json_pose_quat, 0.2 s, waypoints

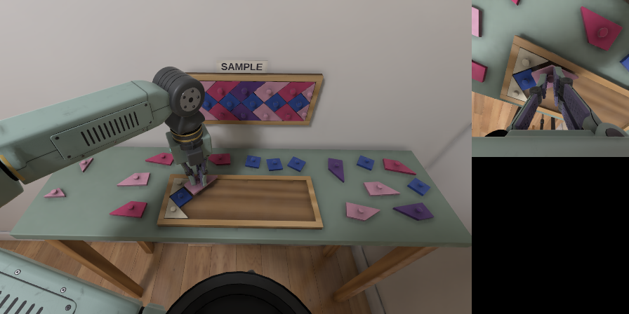R 580 111 52, 0 0 -100, 43 -90 0, 10. Base. Camera 235 2 510, 67 2 -74, 3 -100 0
{"arm": {"position": [0.580, 0.111, 0.052], "rotation": [0.002, 0.975, 0.220, 0.000], "gripper": 0.010}, "base": [0.000, 0.000, 0.000]}

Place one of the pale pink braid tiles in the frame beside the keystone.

{"arm": {"position": [0.580, 0.113, 0.039], "rotation": [0.003, 0.977, 0.212, 0.000], "gripper": 0.000}}
